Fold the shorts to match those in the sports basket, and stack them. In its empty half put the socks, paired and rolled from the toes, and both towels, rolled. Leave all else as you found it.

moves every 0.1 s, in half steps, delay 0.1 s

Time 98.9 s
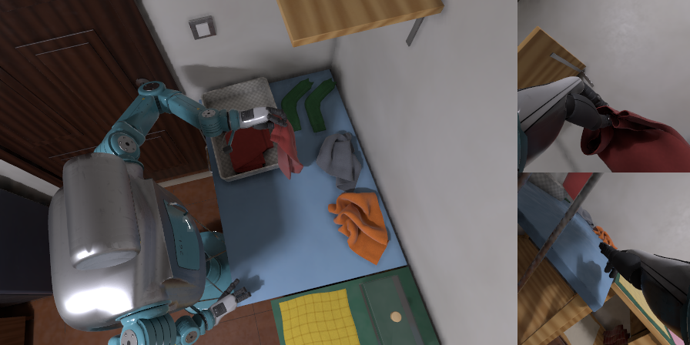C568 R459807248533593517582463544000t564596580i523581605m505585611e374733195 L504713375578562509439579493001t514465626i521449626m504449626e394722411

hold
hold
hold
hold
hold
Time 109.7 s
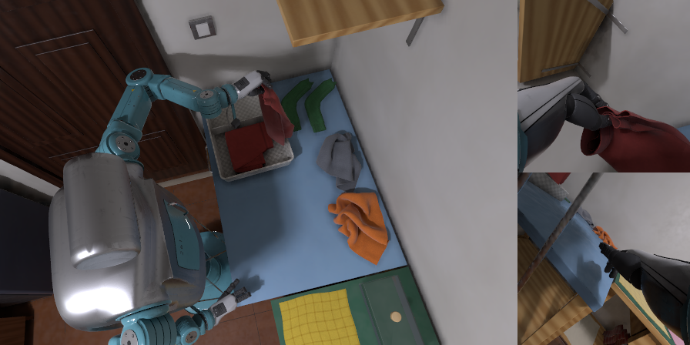C568 R459807248533593517582463544000t564596580i523581605m505585611e374733194 L493715412554574540440567456001t513465626i521449626m504449626e389710415

hold
hold
hold
hold
hold
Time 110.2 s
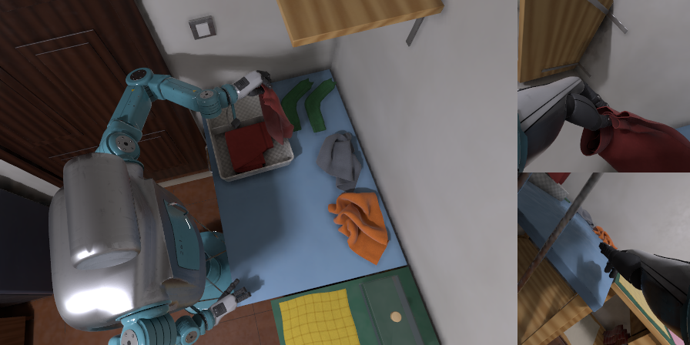C568 R459807248533593517582463544000t564596580i523581605m505585611e374733194 L493715412554574540440567456001t513465626i521449626m504449626e389710415

hold
hold
hold
hold
hold
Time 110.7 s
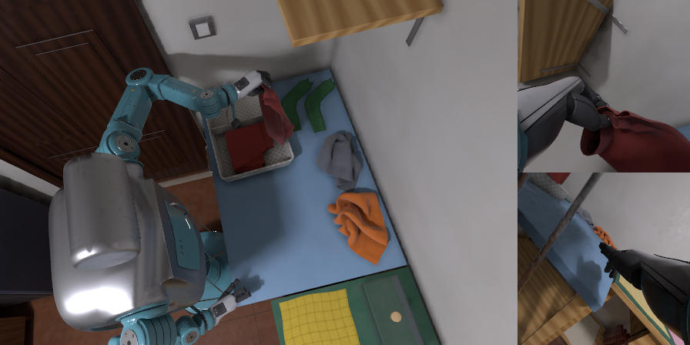C568 R459807248533593517582463544000t564596580i523581605m505585611e374733194 L493715412554574540440567456001t513465626i521449626m504449626e389710415

hold
hold
hold
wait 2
L501506492501500498500
L502512482502500494500
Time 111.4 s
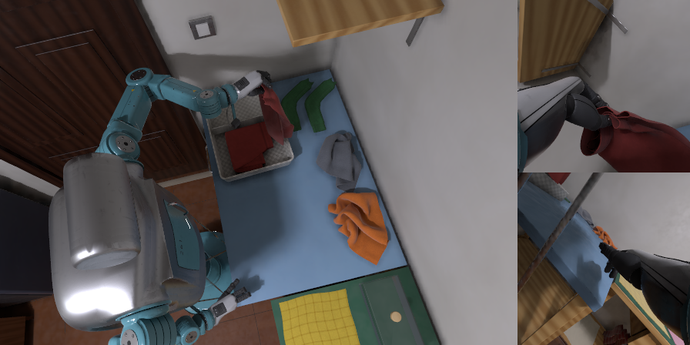C568 R459807248533593517582463544000t564596580i523581605m505585611e374733194 L493715412554574540440567456001t513465626i521449626m504449626e389710415

L501520471505502491500
L498526468507502490500
L491528474507504490500
L487526483507504490500e479502500
L478526489505504491500
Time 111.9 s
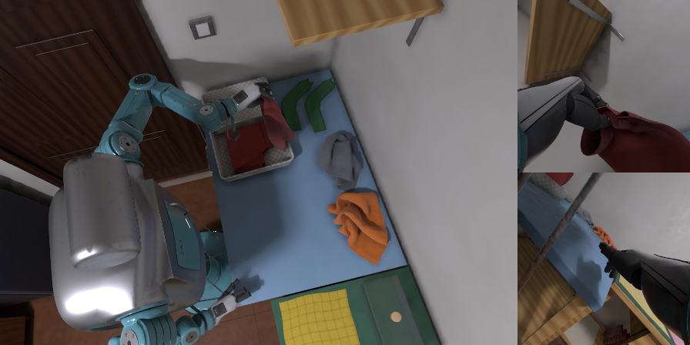C568 R459807248533593517582463544000t564596580i523581605m505585611e374733194 L492721405561567543446574461001t513465626i521449626m504449626e387715414

L471524491505504491500
L467524492504506493500
L463522490504506493500
L461524490505504491500
L461524490505504491500
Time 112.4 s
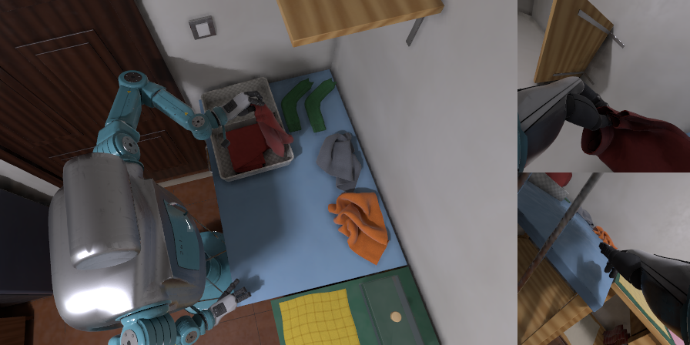C568 R459807248533593517582463544000t564596580i523581605m505585611e374733194 L485727403567561542449579467001t513465626i521449626m504449626e379712415

L465522491504506493500
L466522493504506495500
L466522493503506497500
L466524495503506497500
L465524497501506496500
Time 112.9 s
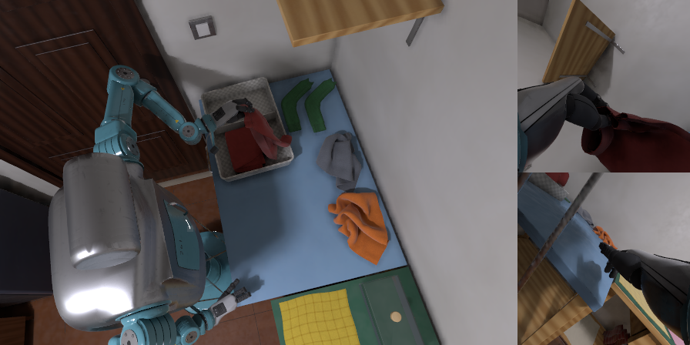C568 R459807248533593517582463544000t564596580i523581605m505585611e374733194 L475733400573555541452583473001t513465626i521449626m504449626e371704415

L465524497501506496500
L465524497503506497500
L465522497504504495500
L465522497502504494500
L467524498501506496500
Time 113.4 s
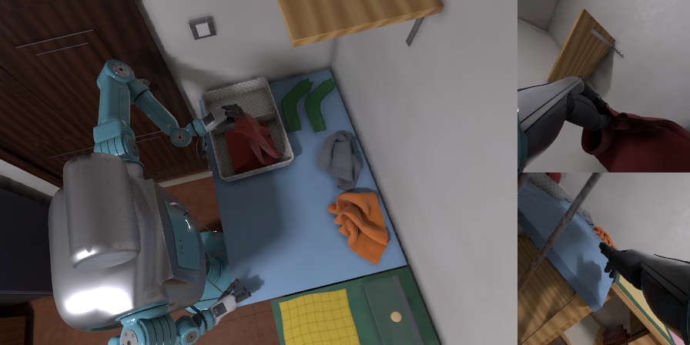C568 R459807248533593517582463544000t564596580i523581605m505585611e374733195 L466739399577551538455586477001t514465626i521449626m504449626e369699415

L467524498
L467524498502504501500
L467522498500504500500
L466522500500504500500
L467524498500504500500
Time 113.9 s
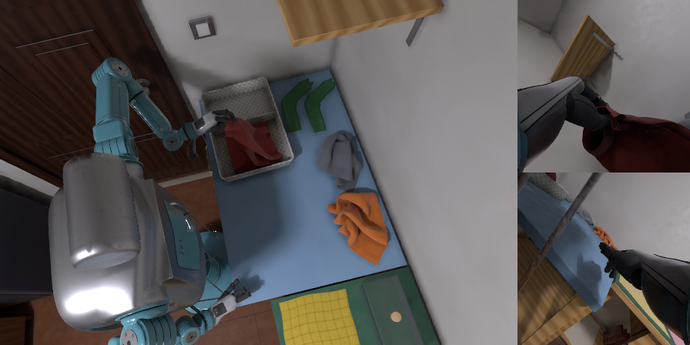C568 R459807248533593517582463544000t564596580i523581605m505585611e374733195 L457745399579550535454586479001t514465626i521449626m504449626e367696415

L467524498500504500500
L467524498500504500500
L468524500500504500500
L475520500500504500500
L481514500
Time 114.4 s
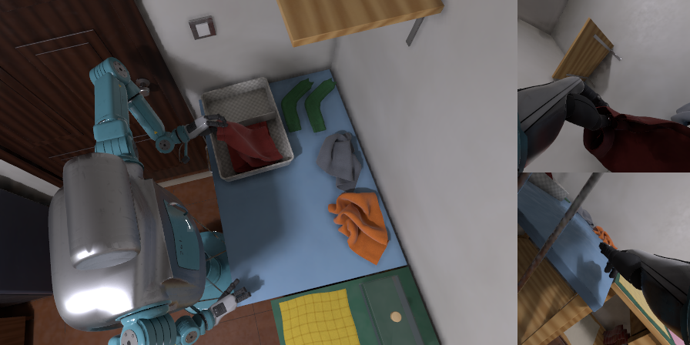C568 R459807248533593517582463544000t564596580i523581605m505585611e374733194 L449751398580550532453586481001t514465626i521449626m504449626e367696415

hold
L496502499
hold
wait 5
L496502501
L489506503500502500500
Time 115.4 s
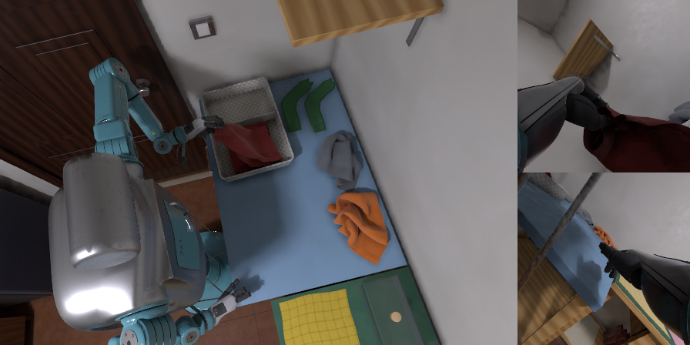C568 R459807248533593517582463544000t564596580i523581605m505585611e374733195 L448752398580550531453586481001t514465626i521449626m504449626e366696415

L480512504499504502500
L473514504499504502500
L470514503501504503500
L470516503501504503500
L472516502499504502500
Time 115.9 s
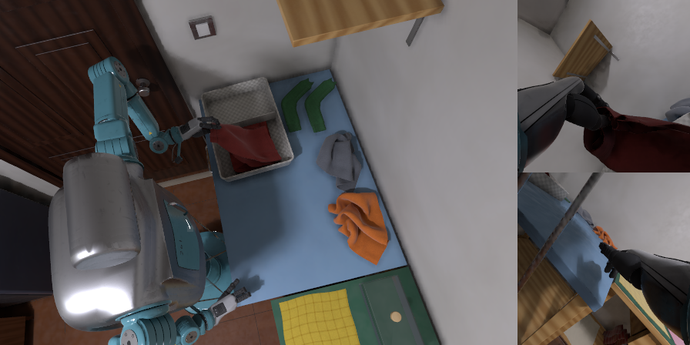C568 R459807248533593517582463544000t564596580i523581605m505585611e374733195 L442755399581552529452586482001t514465626i521449626m504449626e366694415

L472516502499504502500
L471516499499504504500
L471514499499506504500
L471514499499506504500
L473514500499506504500
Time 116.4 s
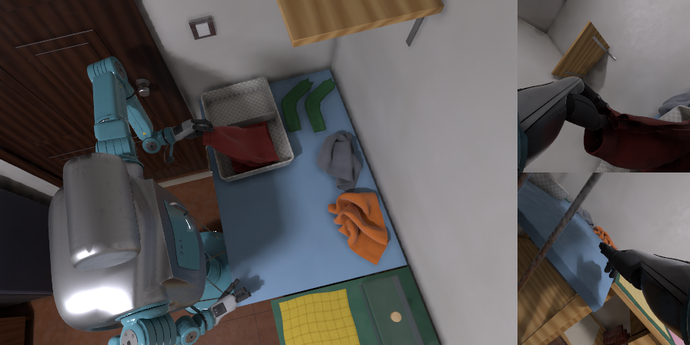C568 R459807248533593517582463544000t564596580i523581605m505585611e374733195 L435759399580554525449584484001t514465626i521449626m504449626e366694415

L477512499
L484508497499502502500
L492506498
hold
hold
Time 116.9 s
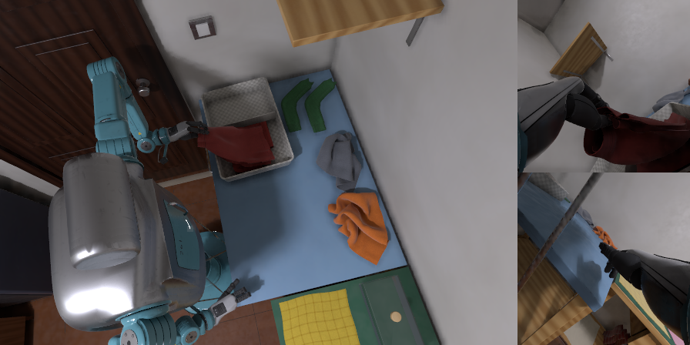C568 R459807248533593517582463544000t564596580i523581605m505585611e374733194 L430762398580556522446583485001t514465626i521449626m504449626e365694415

hold
L494498498
L488500498
L482500496500502500500
L478500495
L475500492
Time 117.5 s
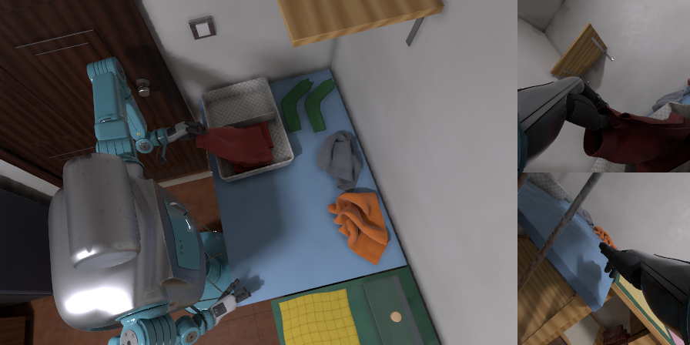C568 R459807248533593517582463544000t564596580i523581605m505585611e374733195 L427762398580556522446583485001t514465626i521449626m504449626e365693415

L475502492
L475502492
L477500495
L480500496
L485500495
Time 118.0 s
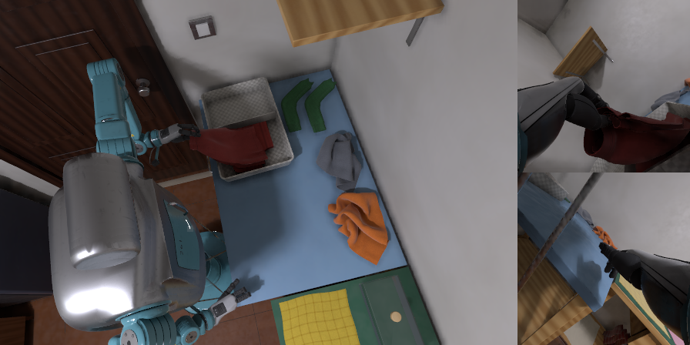C568 R459807248533593517582463544000t564596580i523581605m505585611e374733195 L421763396580556522446583485001t514465626i521449626m504449626e365694414

L492500498
L498500499
hold
hold
L500500500502500501500
hold
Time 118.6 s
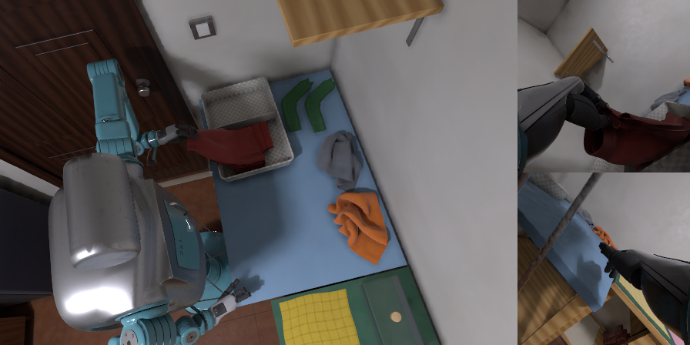C568 R459807248533593517582463544000t564596580i523581605m505585611e374733195 L419763395580556522446583486001t514465626i521449626m504449626e364694414

hold
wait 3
Le496500501
hold
L506498502499500504500e497494501
Re500502500 L515498505498500508500e494484498
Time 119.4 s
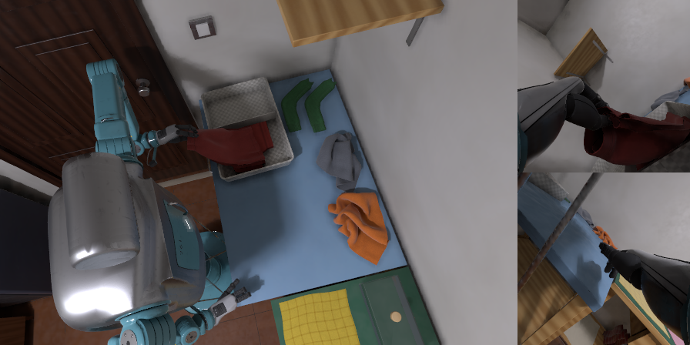C568 R459807248533593517582463544000t564596580i523581605m505585611e374733195 L419763395580556522446583486001t514465626i521449626m504449626e364693414

L529496509496500511500
R500500500 L540494513494500517500
L544494512496500520500
L544496512496500520500
L544496512496500520500
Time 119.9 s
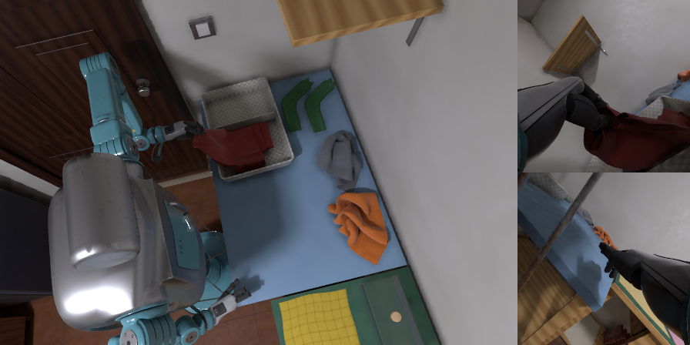C568 R459807248533593517582463544000t564596580i523581605m505585611e374733195 L427762398573566520437575483001t514465626i521449626m504449626e363687414

L544496512495500522500
L544498512495500522500
L544500512493500521500
L544502514493502523500
L544502514495502523500
